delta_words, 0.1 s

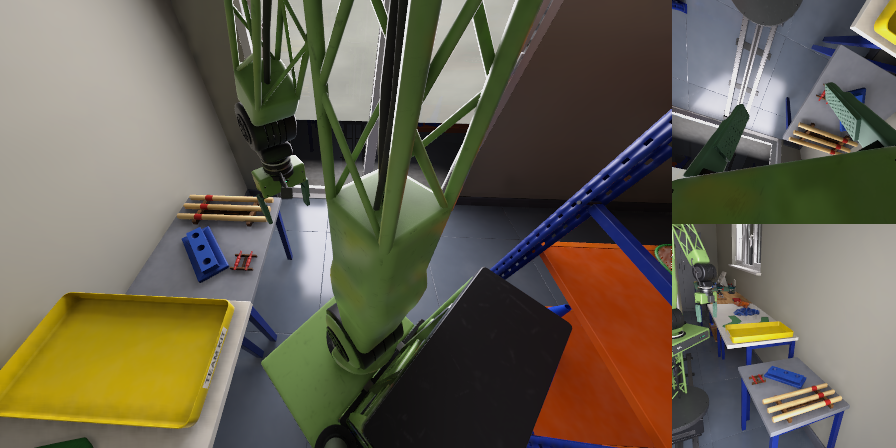R -131 451 418, 0 100 0, -81 0 -58, 104. Base. Head -43 51. Camera 900, 0 78 63, 100 0 0

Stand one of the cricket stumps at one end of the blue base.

R down 20 B500500500
